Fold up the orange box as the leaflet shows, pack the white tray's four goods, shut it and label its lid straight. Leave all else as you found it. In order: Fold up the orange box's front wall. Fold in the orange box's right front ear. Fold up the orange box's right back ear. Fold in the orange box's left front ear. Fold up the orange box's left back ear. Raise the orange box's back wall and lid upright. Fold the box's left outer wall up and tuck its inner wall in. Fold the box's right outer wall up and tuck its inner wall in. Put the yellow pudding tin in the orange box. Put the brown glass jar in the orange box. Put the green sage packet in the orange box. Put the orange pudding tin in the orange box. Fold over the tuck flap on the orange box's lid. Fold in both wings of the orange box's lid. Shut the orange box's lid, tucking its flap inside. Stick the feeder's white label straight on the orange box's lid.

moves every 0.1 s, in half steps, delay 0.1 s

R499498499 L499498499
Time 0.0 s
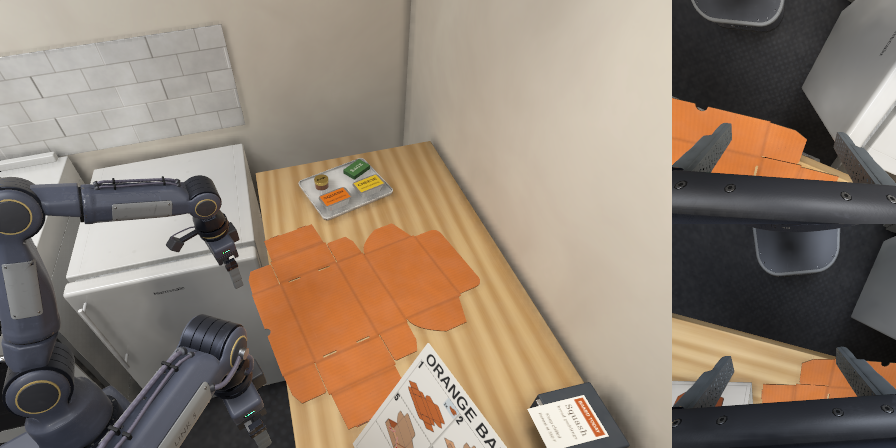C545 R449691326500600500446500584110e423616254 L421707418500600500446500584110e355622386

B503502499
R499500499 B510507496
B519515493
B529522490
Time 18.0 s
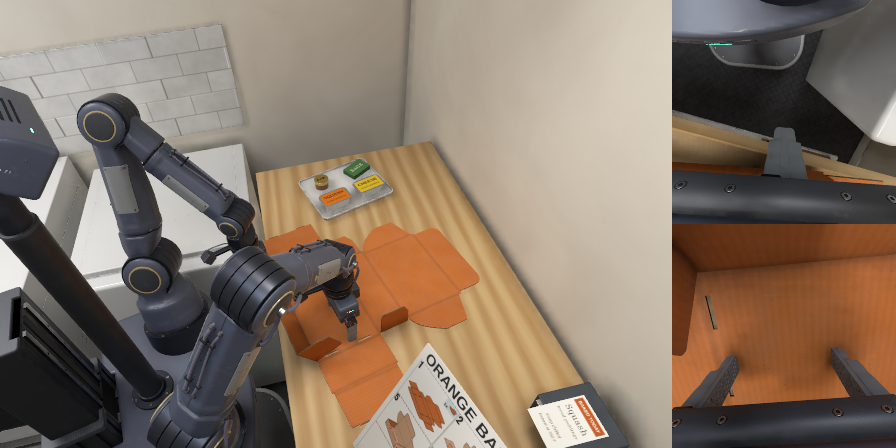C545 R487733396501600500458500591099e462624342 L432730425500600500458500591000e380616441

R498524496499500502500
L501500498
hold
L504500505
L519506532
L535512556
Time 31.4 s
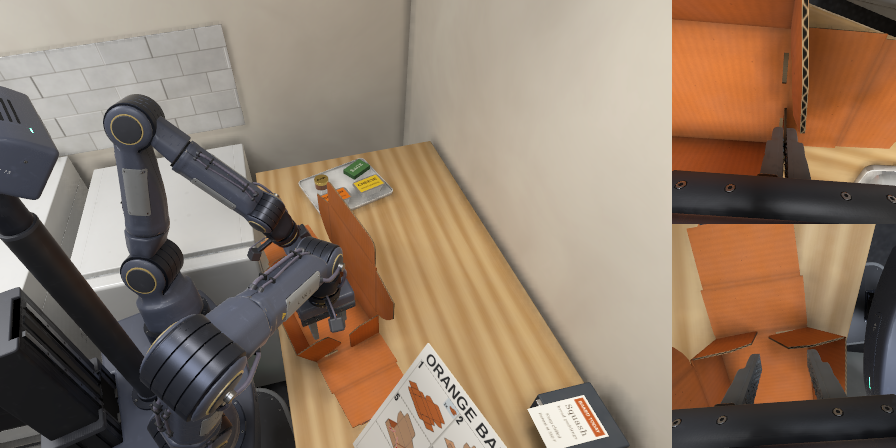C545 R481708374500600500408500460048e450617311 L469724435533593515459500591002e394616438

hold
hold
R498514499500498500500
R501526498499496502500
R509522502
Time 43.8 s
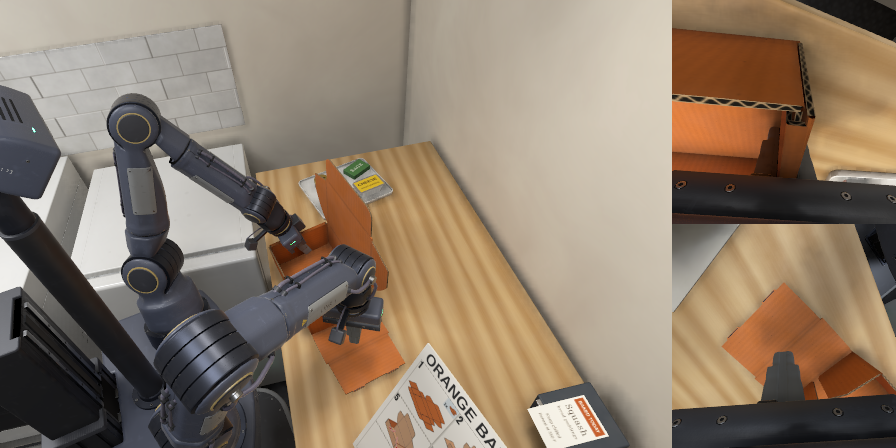C545 R496710369500600500405500530000e453618312 L464730452538591517456501590009e393616440

R525516474500538500500 L500510500
R525518474500538500500 L500512500
R525520476501538498500
R524524478500538500500 L496510502
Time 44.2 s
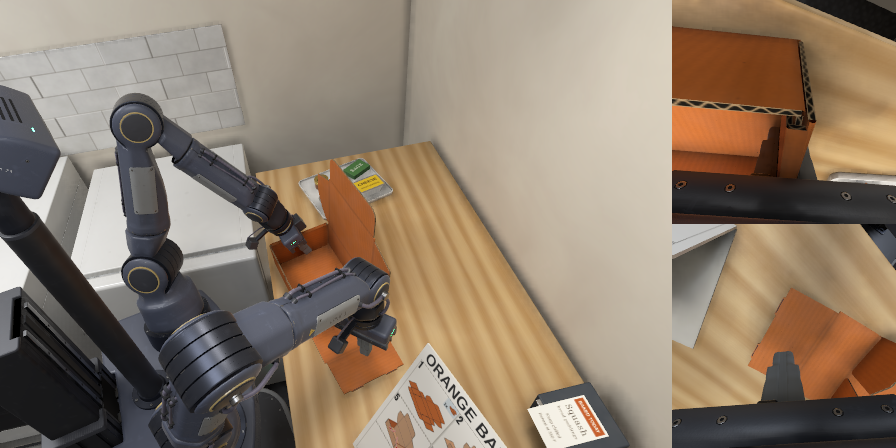C545 R501713364500600500416500554000e454618312 L465731452537591517457501590009e394617440

R520528480500538500500
R517528480498540499500
R516532482495538496500
R512534484494536495500
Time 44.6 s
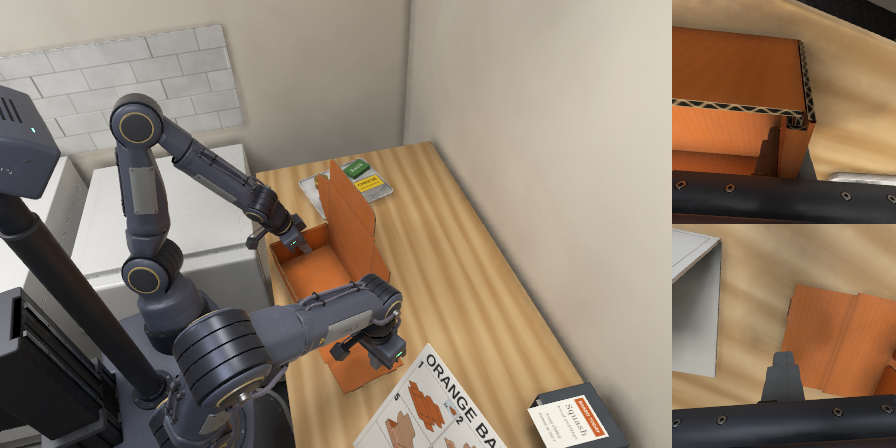C545 R506721359501600498438502578000e458619315 L465731452537591517457501590009e393617440

R508536486490536493500
R506536489490536493500
R503522492494522495500
R500506497
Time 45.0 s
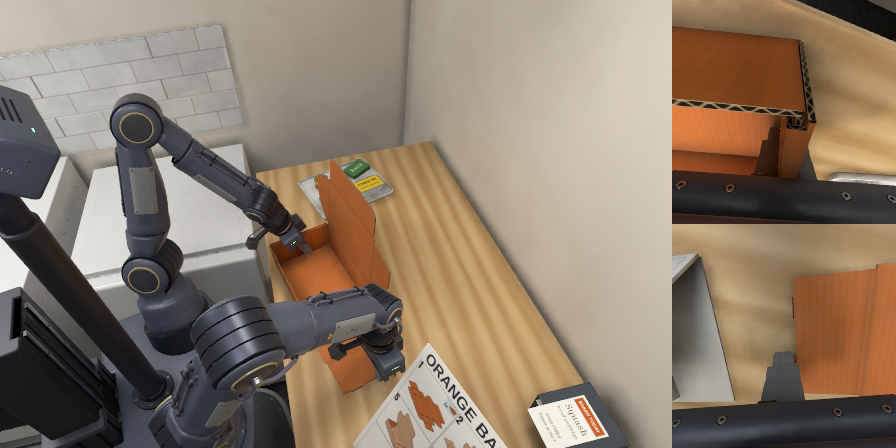C545 R508728357503600492458509590000e461620320 L465731452537591517457501590009e393617440

hold
hold
R500520500503500500500
R500538503
R496530512
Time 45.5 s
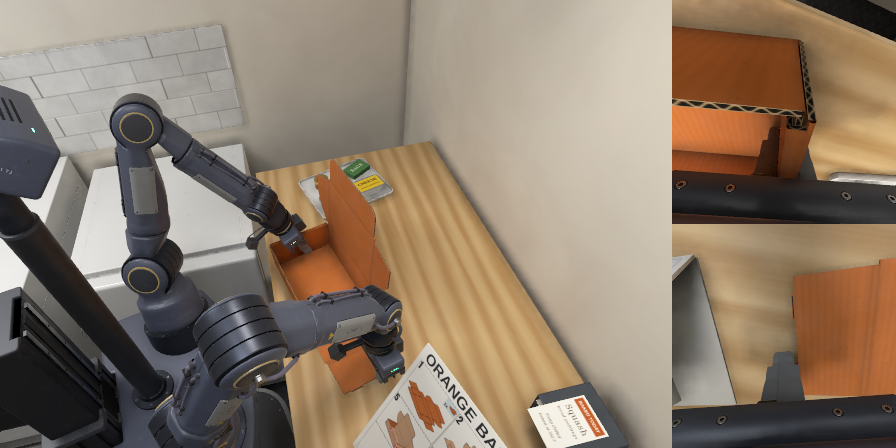C545 R508731357504600492458508590000e463622322 L465731452537591517457501590009e393617440

R492508517
R493490512
R493482510
R493472512
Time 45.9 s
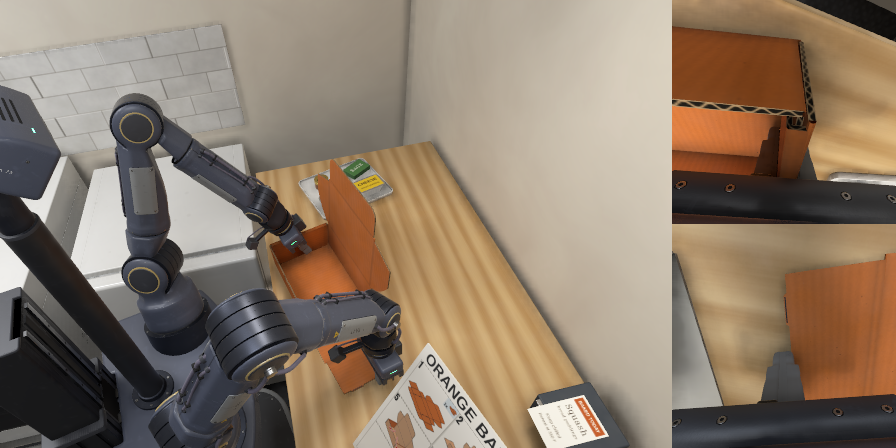C545 R508733358504600492458509590000e463622323 L465731452537591517457500590009e393617440

R492464514
R487458520
R485454526506500502500
R482454534508500503500
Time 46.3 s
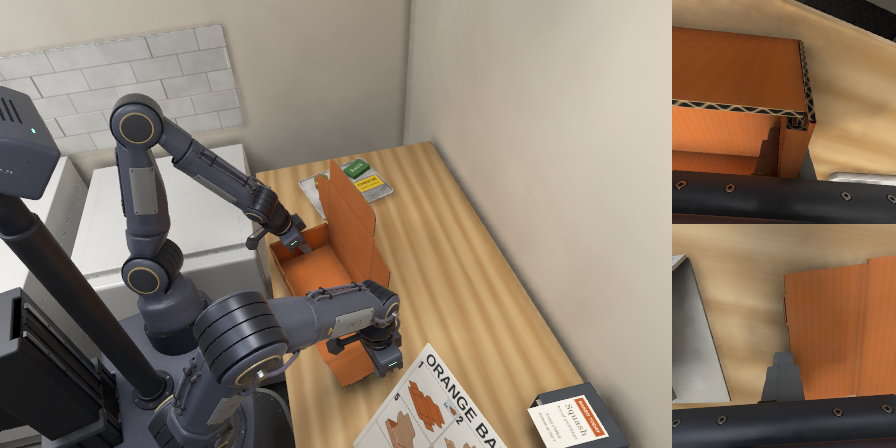C545 R507726360504600492458509590000e460620321 L465731452537591517457500590009e394617440

R480460540509500504500
R477470543511500506500
R476478545512498504500
R477492548
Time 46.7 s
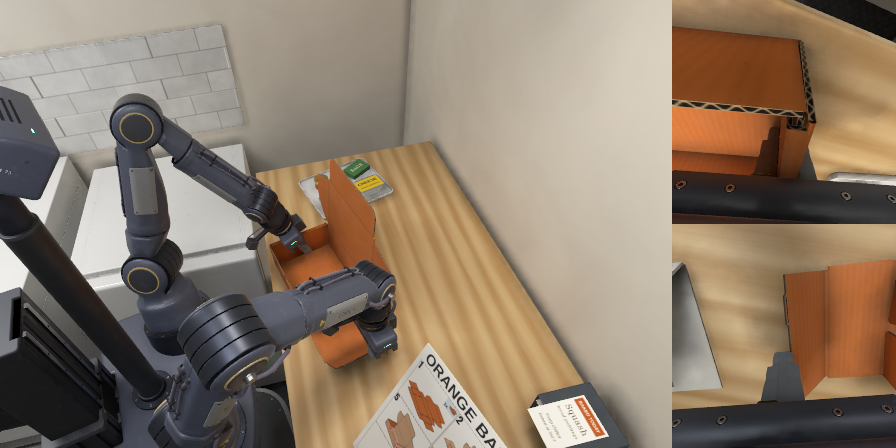C545 R504718366501600497458504591000e457619319 L465731452537591517457500590009e394617440

R475502546504500501500
R479520542
R483540530
R493554510
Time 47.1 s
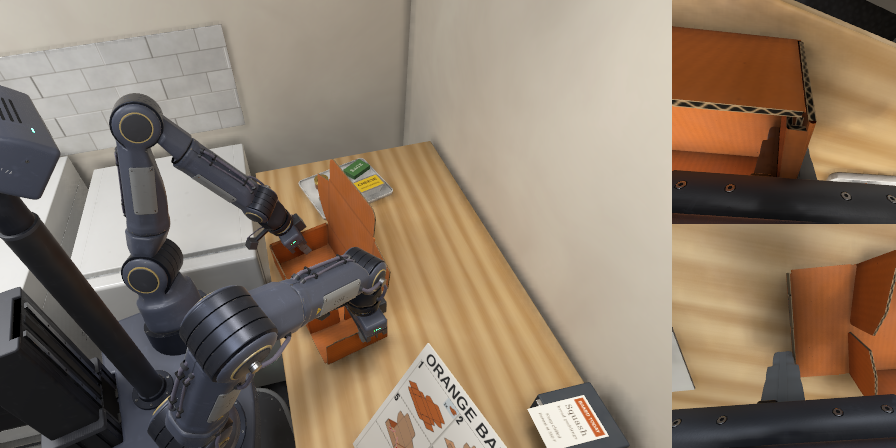C545 R500718376501600500457500590000e458619323 L465731452537591517457501590009e394617440

R500556493
R502538491
R500510497
R497484500
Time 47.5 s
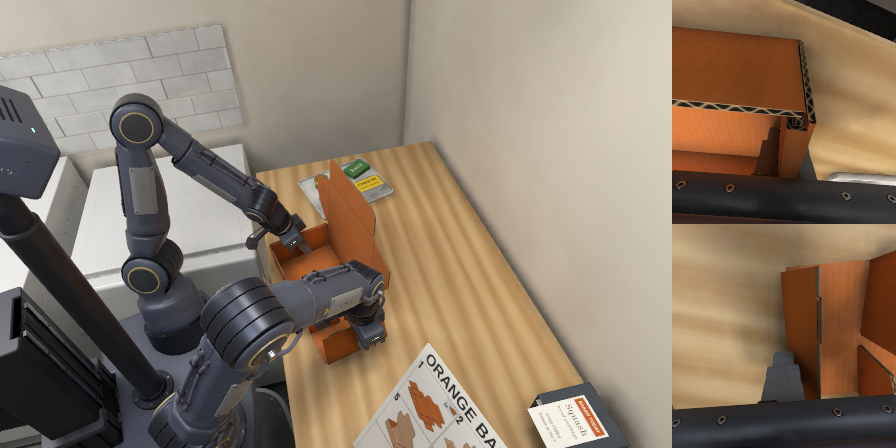C545 R499729376500600500457500591000e462621327 L465731452537591517457501590009e394617440

R495464506
R488450519
R486446529500500500514
R484450535
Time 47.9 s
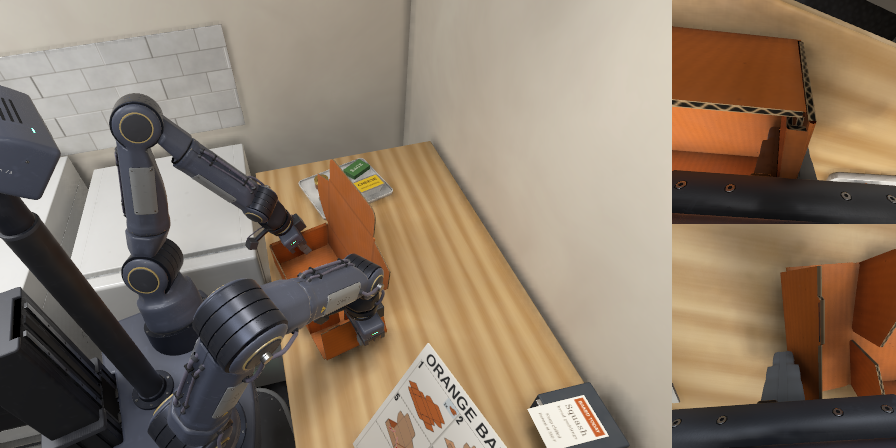C545 R499723377500600500458500591000e460620325 L465731452537591517457500590009e393617440

R484456535500500500530
R481466538
R477474543503500500533
R477486548
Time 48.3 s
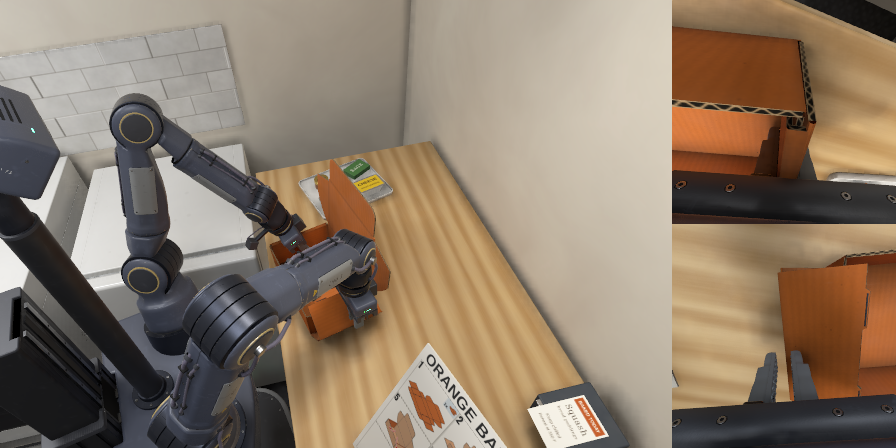C545 R495713386500600500458500591029e457619327 L465731452537591517457500590009e394617440

R478498546
R480506540500500500500
R483512532
R491512518
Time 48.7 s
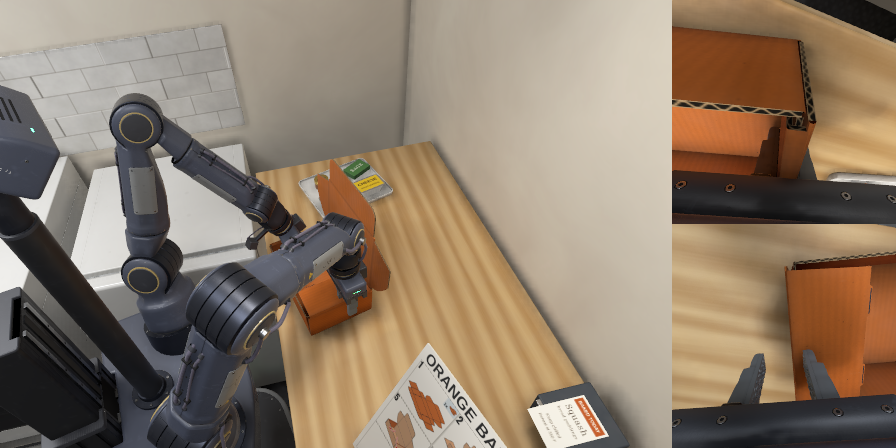C545 R491712394500600501458500591040e457619332 L465731452537591517457501590009e394617440

hold
hold
hold
R498516503506500485488
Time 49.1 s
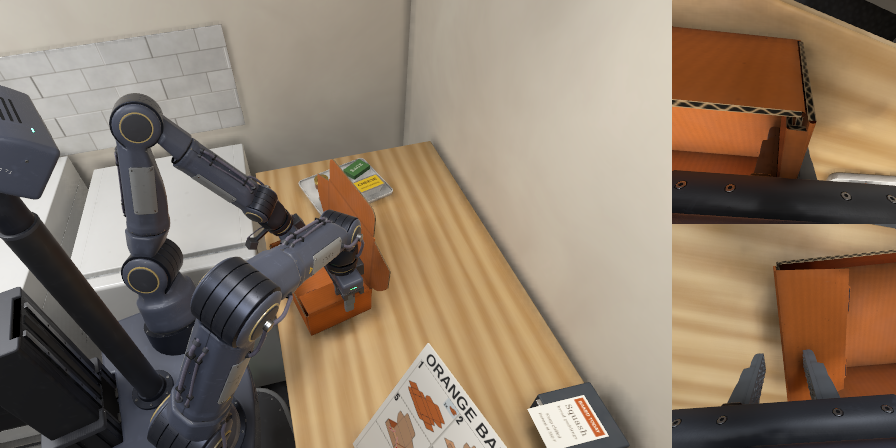C545 R490714397500600501458499591040e458620334 L465731452537591517457501590009e394617440

R500530507513500470484
R504540505515500464500
R506542502516500462480
R507544500516500462500
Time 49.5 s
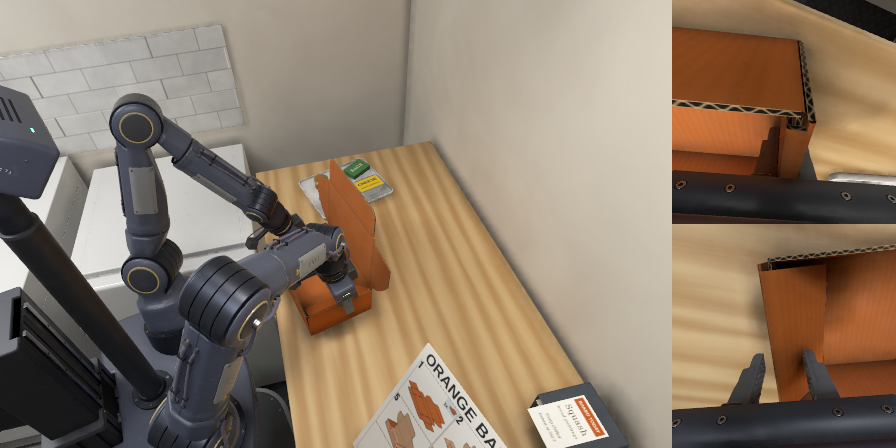C545 R490719398517598508458500591040e454618334 L465731452537592517457501590009e394617440

R506542495515500466500
R506538492510500477500
R503526490504500488488
hold
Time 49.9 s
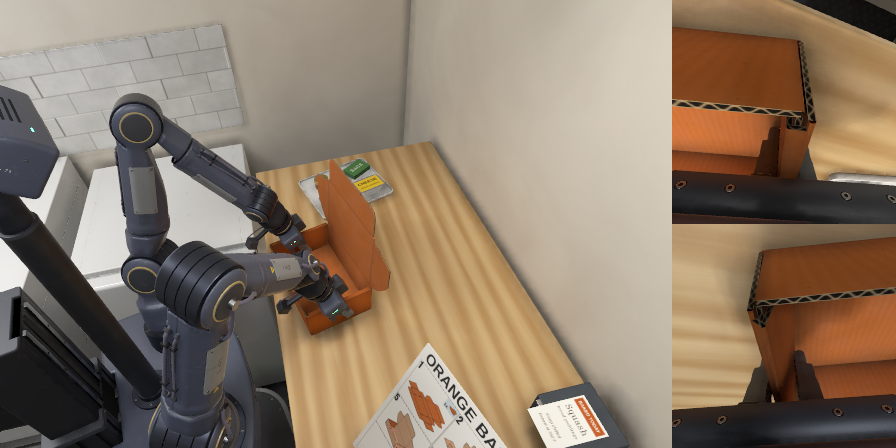C545 R491727399539590520457499590021e446616340 L465731452537592517457501590009e394617440

hold
hold
hold
R500506497
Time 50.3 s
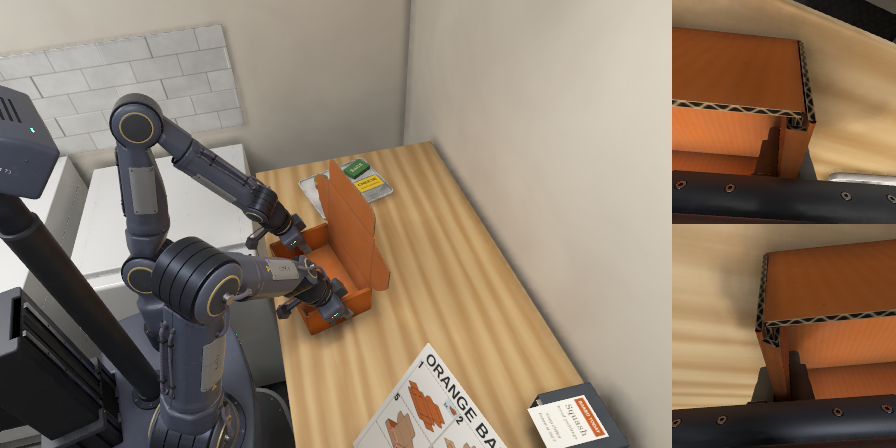C545 R491728398541589520457499590010e445616341 L465731452537592517457501590009e394617440

hold
hold
hold
R500512497
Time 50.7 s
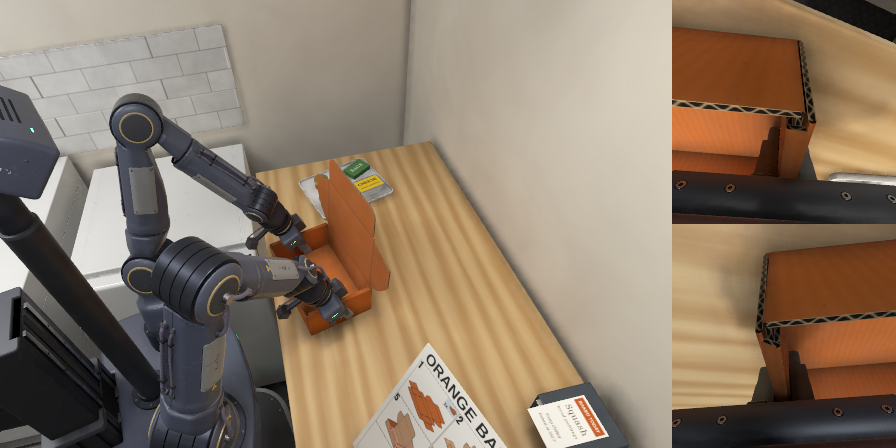C545 R491728398541589520457499590010e445616341 L465731452537592517457501590009e394617440

R501518496
R501520496
R501522496
R501526496
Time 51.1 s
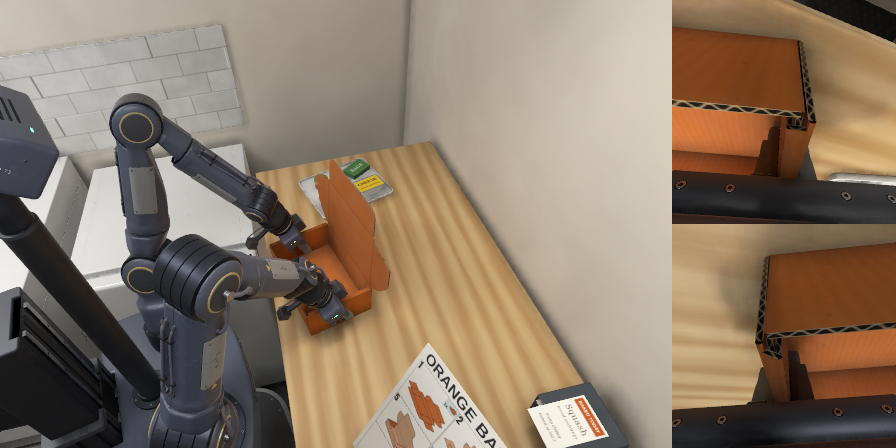C545 R491729398541589520457500590009e445617342 L465731452537592517457501590009e394617440

R502528494
R504524495
hold
hold
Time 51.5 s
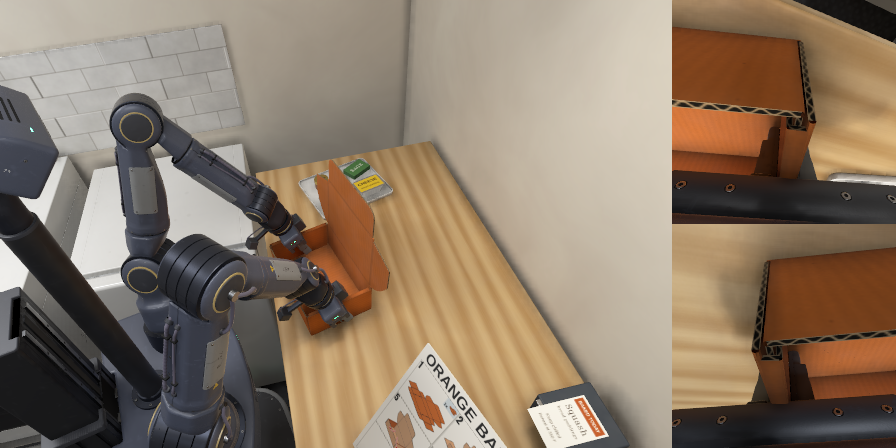C545 R491731398539590519457500590010e446617342 L465731452537592517457501590009e394617440

hold
hold
R503508500502500494520 L502500504502500494520
R500498500502500497500 L504494505503500492500
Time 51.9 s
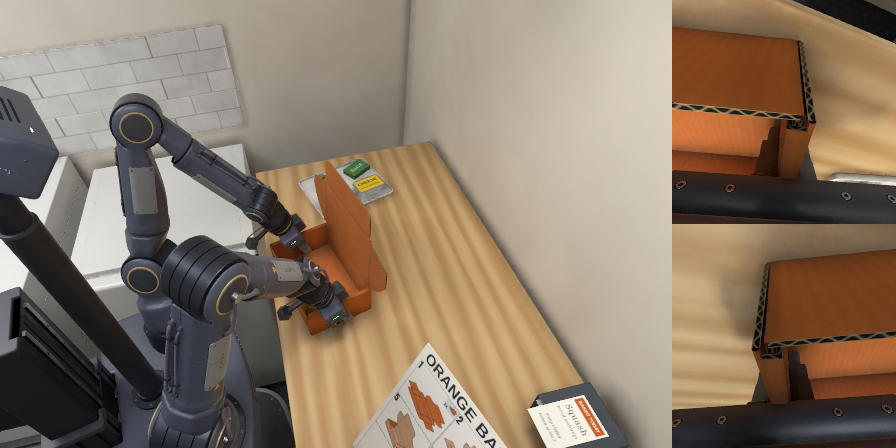C545 R491731398538591518457500590009e447617342 L465731452537592517457501590009e394617440

R500496500 L504492505
R502496501
L502498501
hold
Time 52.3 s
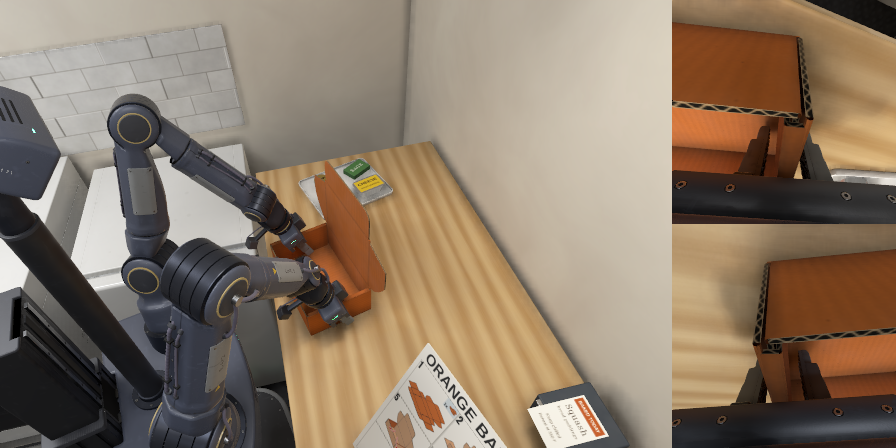C545 R490731398537591519457499590029e447617341 L465730453539590518457501590029e393617440

R501500498500500497500
hold
hold
hold
hold
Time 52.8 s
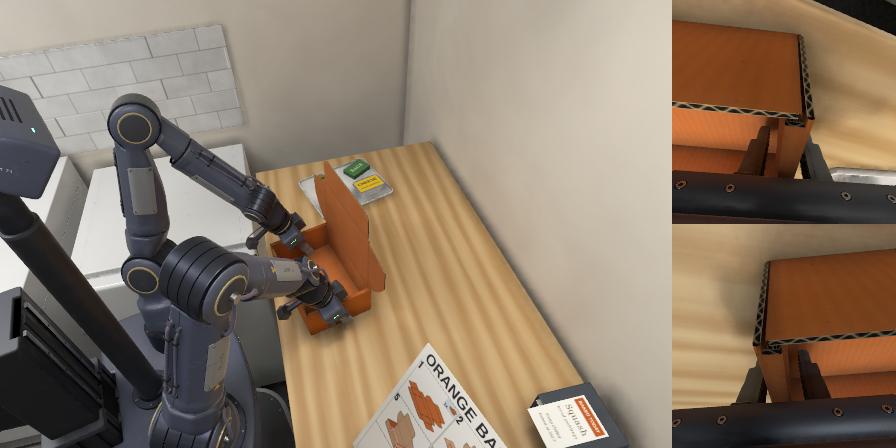C545 R490730398538590519457499590029e446617341 L465730453539590518457501590029e393616440

hold
L497500500
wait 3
R483458490 L482460491
R464416481 L466420485
R458396473 L458400483
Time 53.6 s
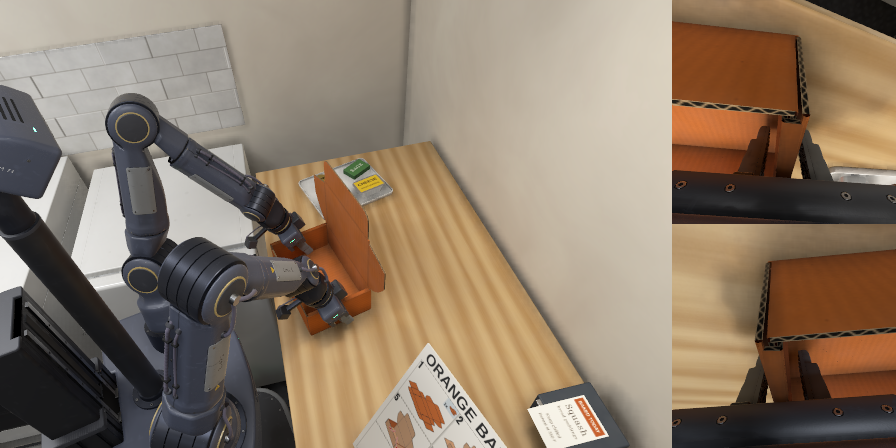C545 R489728397538591519457500590029e445616338 L464727453539590518457501590029e388616440

R466404472500498500470 L459408494500500500540
R484428475496486499500 L466430532499498502540
R498456479490474497500 L471456571499496504540
R507474480487468498500 L476480595499496504540
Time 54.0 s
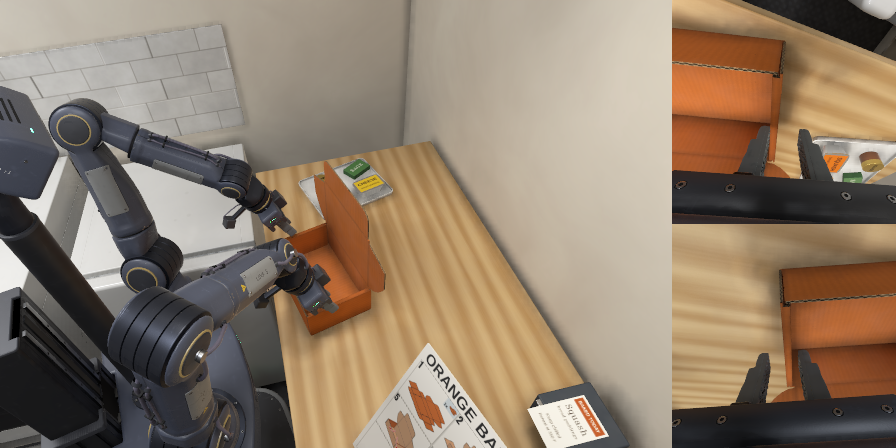C545 R482707391538590520451502587029e440614315 L455707455539590518456501590029e362618440

R510478480487466500500 L481490601499496502540
R510480477487464500500 L483494605499496502532
R512482477487464498500 L489496602500496503500
R512482477487464498500 L505498599500496503500
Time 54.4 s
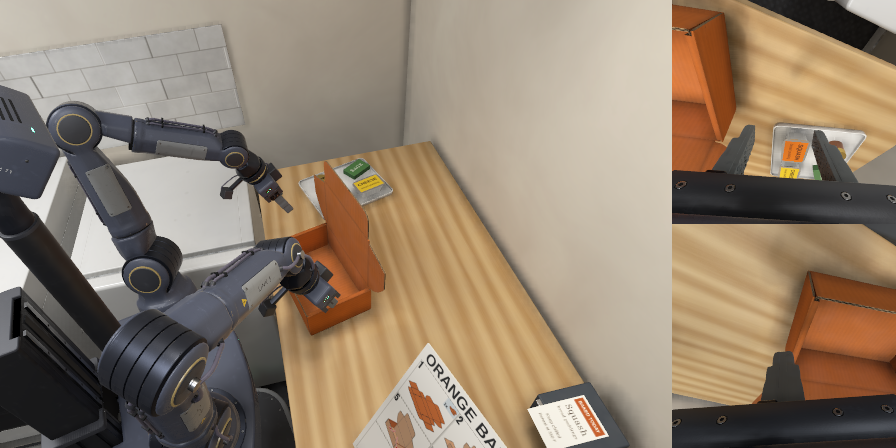C545 R484703388534592520432509573000e440614310 L451705475537591518453502588068e363617440

R512482477486464499500 L529502592500494503500
R515482476486464499500 L558508576
R515484476487464498500 L579514555500496503500
R514482475487464498500 L593516540
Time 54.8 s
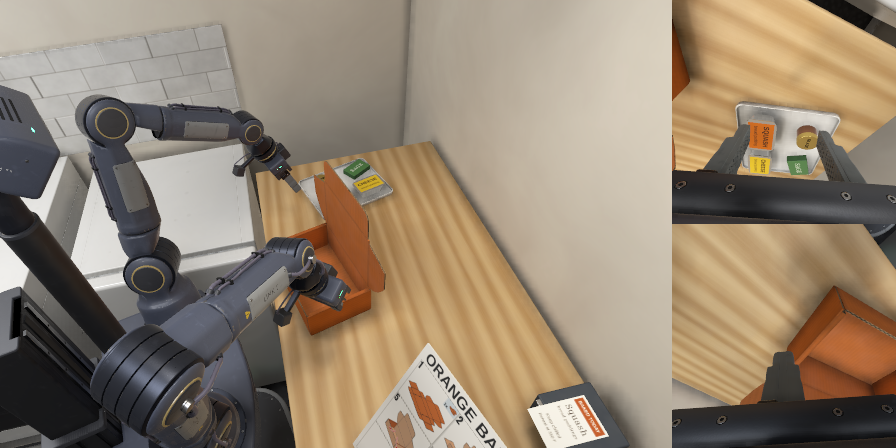C545 R487699383529594519415516551000e439615306 L457705495535592518450501587071e380616443

R512482474487464498500 L598518526502496501500
R512482474487464500500 L600518523502496501500
R514482475487464500500 L599516522
R514482475487464498500 L599516522499498502500
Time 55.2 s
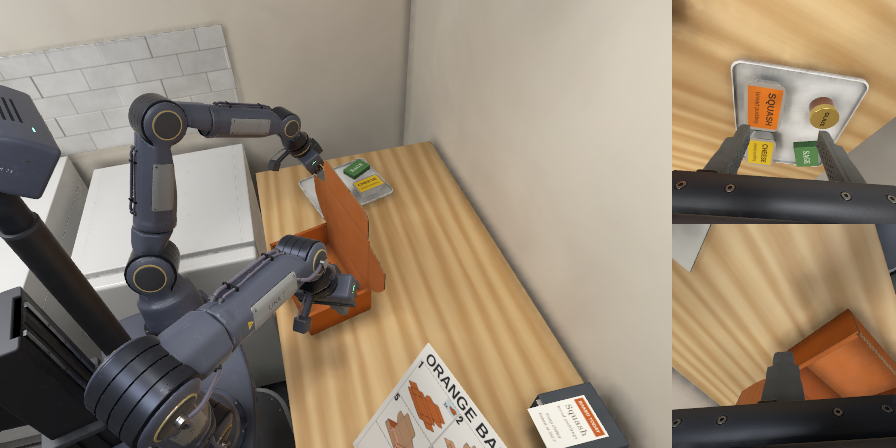C545 R490695378525595518405520524000e438615303 L478710503532593519448500585071e403622448

R514482475487464498500 L600516523499496502500
R514484475486464499500 L599518522
R514482475487464498500 L590516520500498500500
R514482475487464498500 L556510512
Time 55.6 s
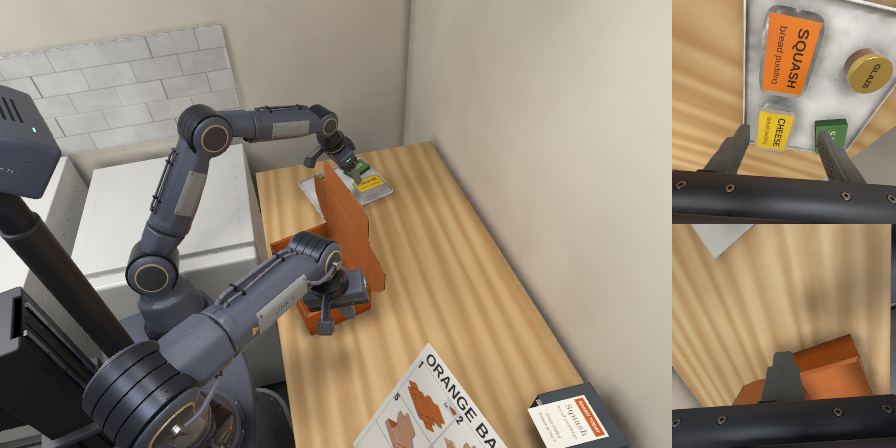C545 R494691373521597515403522496000e438616301 L500714508530593519446500584071e423633452

R512482474487464498500 L518500503
R511480476487464498500
R511482476488466499500
R508490486493480500500
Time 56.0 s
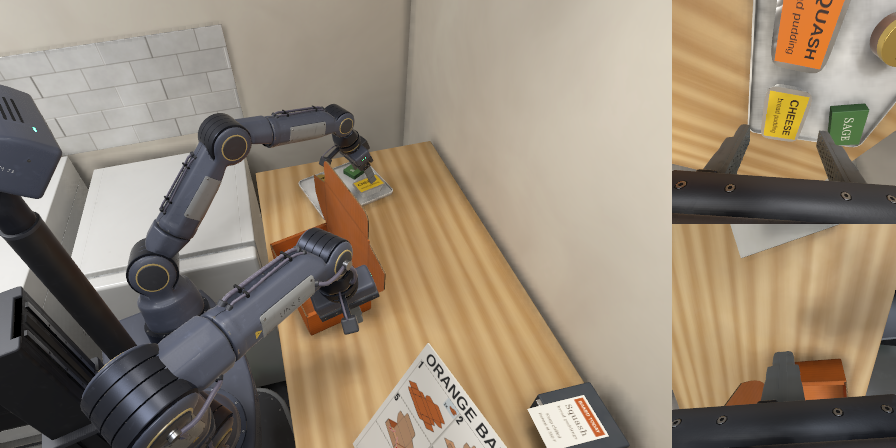C545 R497687368519598511408522468000e438616301 L507715510530594519446500584071e429639453

R502496494497494500500
R498498499
hold
hold
hold
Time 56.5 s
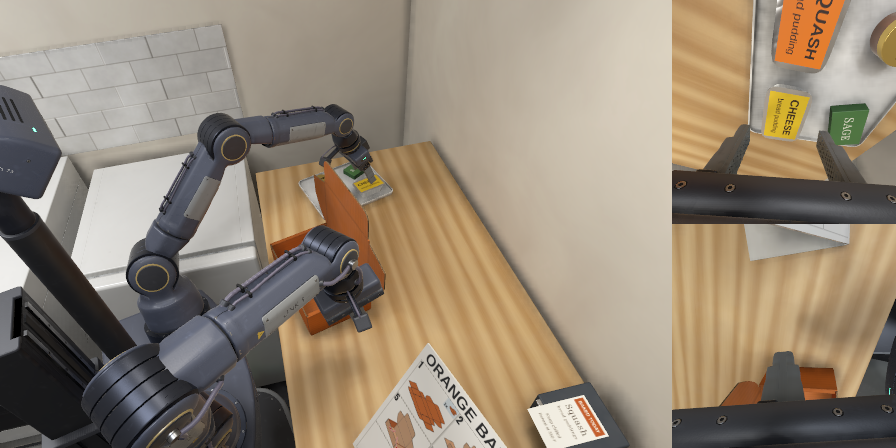C545 R498686366518598509411520459000e438616301 L507715509530593519446500584071e429639453

hold
L497496500
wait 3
L505532504499510502500
L510564507498520506500
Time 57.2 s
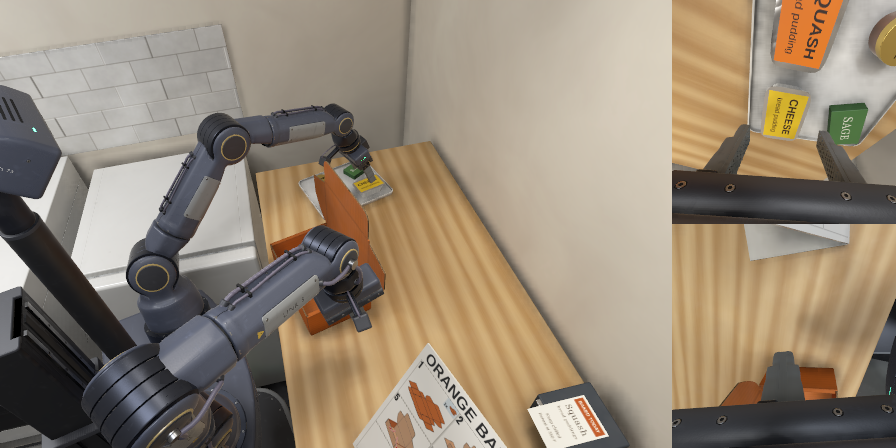C545 R498686366518598509411520459000e438616301 L507715510530593519446500584071e429639454

L512568511498516506500
L511544506
L506528502
L504516501
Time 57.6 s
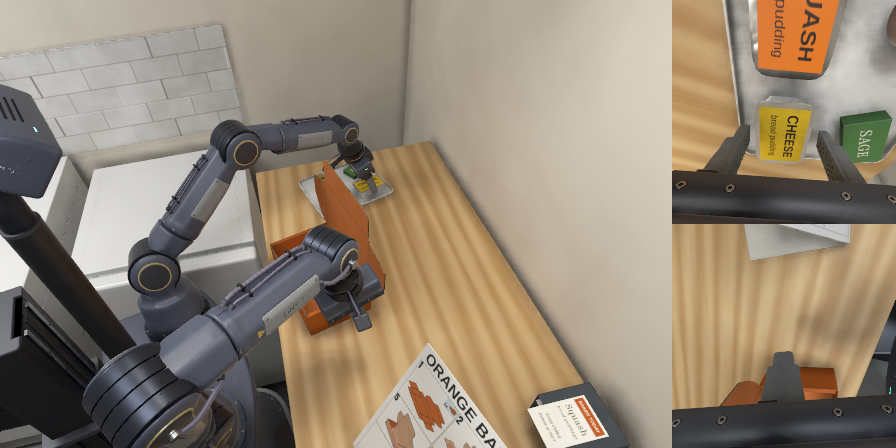C545 R498686366518598509411520459000e438616301 L510728512528595515454500589071e434648459

L502506501
hold
L498498499500500500480
hold
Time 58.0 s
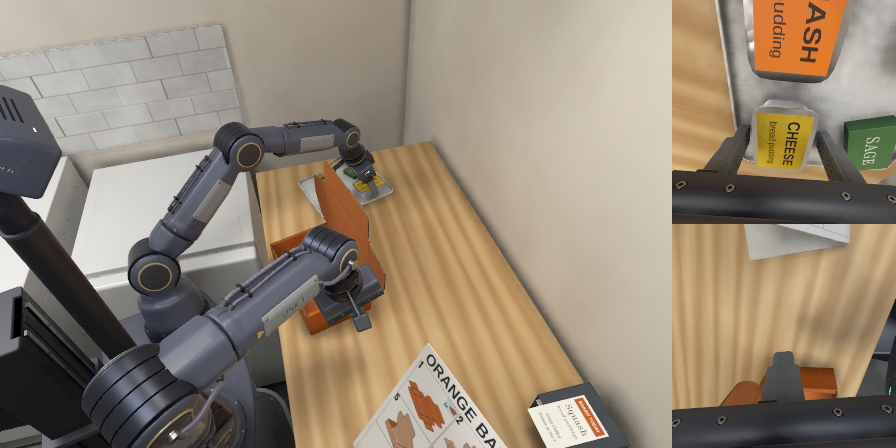C545 R498686366518598509411520459000e438616301 L511730512529595515454500589071e434648459

hold
hold
hold
hold
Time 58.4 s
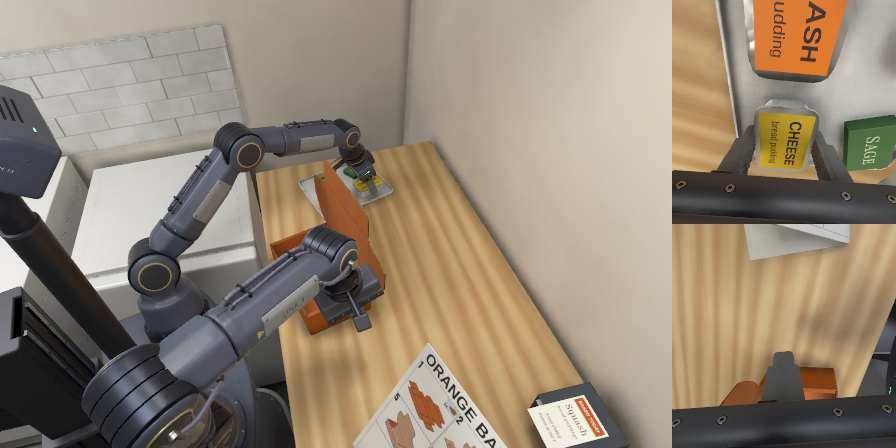C545 R498686366518598509411520459000e438616301 L511729512529595515454500589054e434648459

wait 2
L497456498
L491418496
L464410485
L432432474
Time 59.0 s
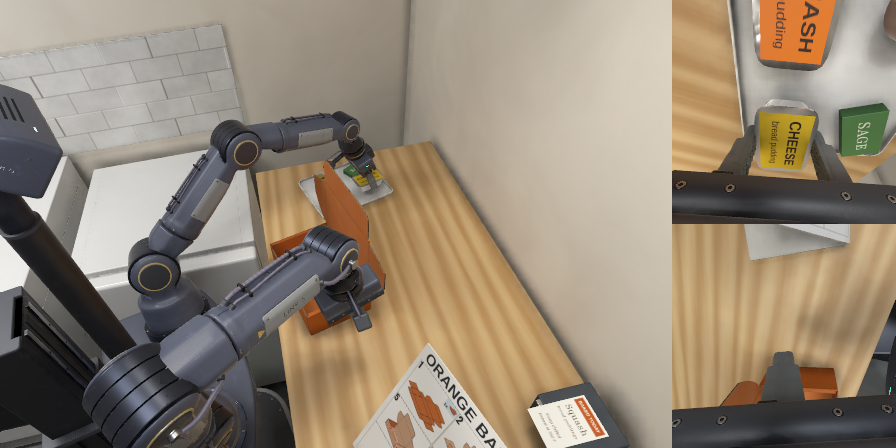C545 R498686366518598509411520459000e438616301 L509719511529595515454500589054e429642457

L408452466
L399472461500502500500e418428469
L396480459
L394482458
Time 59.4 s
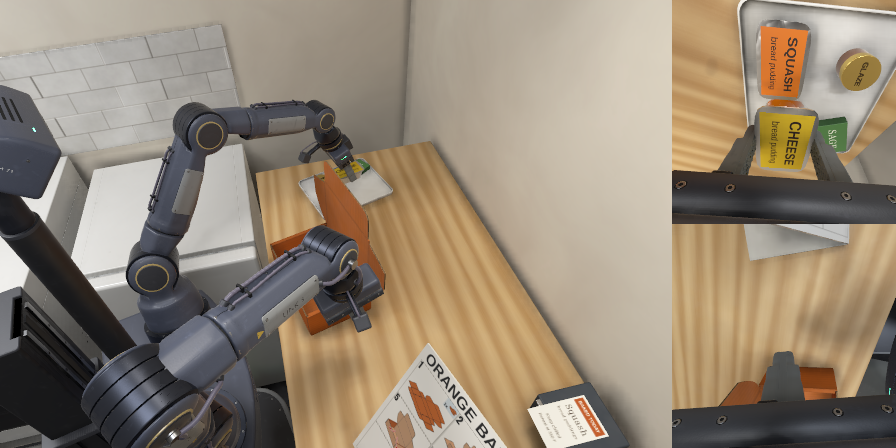C545 R498686366518598509411520459000e438616301 L492710505529594515455500589054e416629452

L397482457
L399482454
L400484447
L409486439500502500500
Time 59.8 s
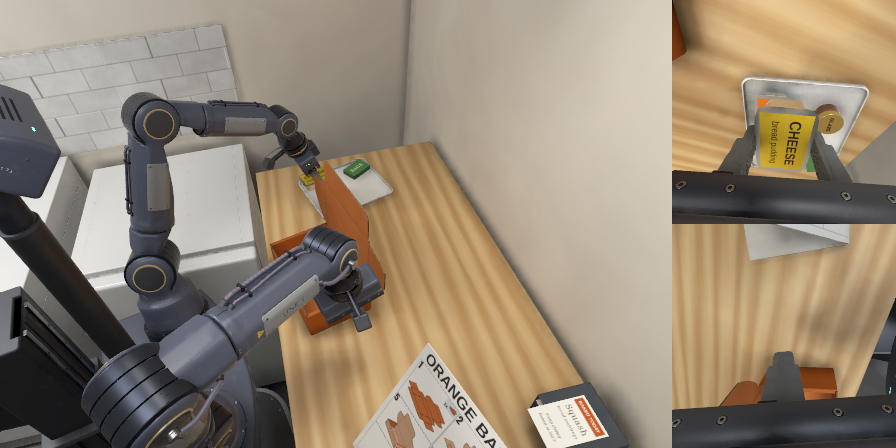C545 R498686366518598509411520459000e438616301 L470707496529594515455500589054e394619445

L430488420
L461490403
L493494392
L516498389499500502500
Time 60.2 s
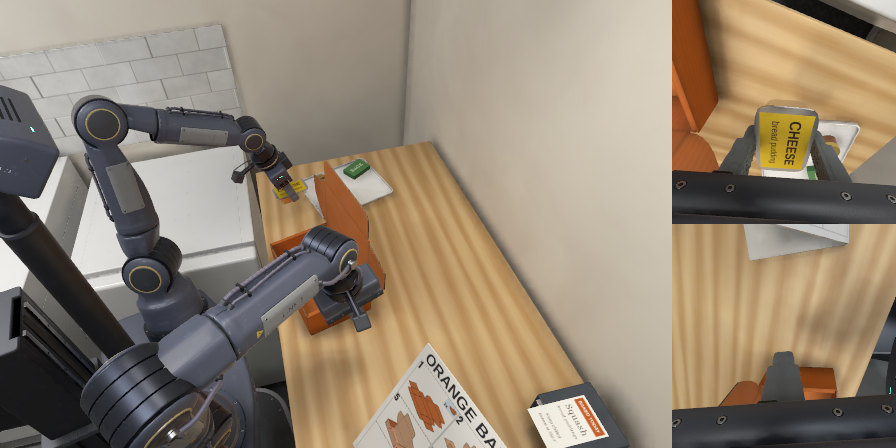C545 R498686366518598509411520459000e438616301 L455705479530594515456500590054e373616441

L529500389
L533500390
L533500392500502500500
L534500388
